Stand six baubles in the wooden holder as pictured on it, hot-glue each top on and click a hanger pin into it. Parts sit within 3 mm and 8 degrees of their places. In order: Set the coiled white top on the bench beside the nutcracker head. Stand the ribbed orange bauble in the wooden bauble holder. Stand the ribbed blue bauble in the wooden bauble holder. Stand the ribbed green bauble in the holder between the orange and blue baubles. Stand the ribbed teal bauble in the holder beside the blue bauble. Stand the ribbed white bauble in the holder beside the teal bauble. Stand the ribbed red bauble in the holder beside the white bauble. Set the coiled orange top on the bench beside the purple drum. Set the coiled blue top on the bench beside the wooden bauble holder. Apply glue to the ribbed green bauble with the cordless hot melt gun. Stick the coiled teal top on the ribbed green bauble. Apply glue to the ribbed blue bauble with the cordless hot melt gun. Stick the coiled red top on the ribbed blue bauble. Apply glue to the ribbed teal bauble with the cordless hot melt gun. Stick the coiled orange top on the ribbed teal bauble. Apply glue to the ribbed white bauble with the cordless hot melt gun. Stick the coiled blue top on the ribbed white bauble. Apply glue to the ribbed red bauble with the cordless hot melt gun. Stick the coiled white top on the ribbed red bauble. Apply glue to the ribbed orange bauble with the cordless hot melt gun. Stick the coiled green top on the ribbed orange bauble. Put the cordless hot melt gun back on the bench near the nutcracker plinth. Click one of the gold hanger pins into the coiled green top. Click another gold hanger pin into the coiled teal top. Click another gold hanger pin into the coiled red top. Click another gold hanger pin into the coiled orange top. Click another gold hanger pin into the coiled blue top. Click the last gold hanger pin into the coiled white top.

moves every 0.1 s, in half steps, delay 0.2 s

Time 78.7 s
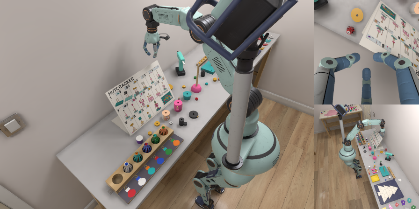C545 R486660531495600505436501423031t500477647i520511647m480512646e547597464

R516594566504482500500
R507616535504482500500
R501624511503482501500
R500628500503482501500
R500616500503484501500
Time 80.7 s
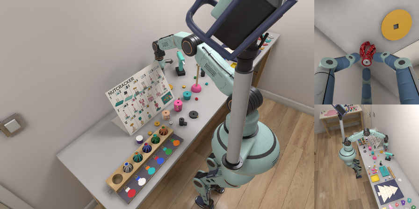C545 R491722554493600506464503407031t500477647i520511647m480512646e541625484

hold
Rt500505500i495498500m504498500
hold
Rt500505500i495497500m504498500
Rt500505500i495497500m504498500
Rt500505500i495497500m504498500
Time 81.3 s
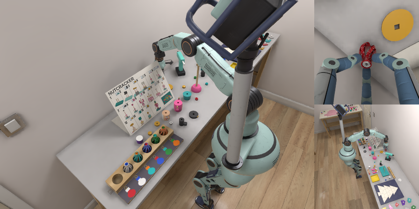C545 R491723554493600506464503407023t500481647i517510647m483510646e541626484

Rt500505500i495497500m504498500
Rt500502499i496498498m503498499
Rm503498498
hold
Ri497498498
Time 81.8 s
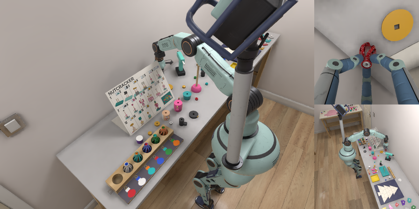C545 R491723554493600506464503407017t500484647i514508648m484509647e541626484

hold
hold
R516476501500502500500
R536450500
R563432495500506500500
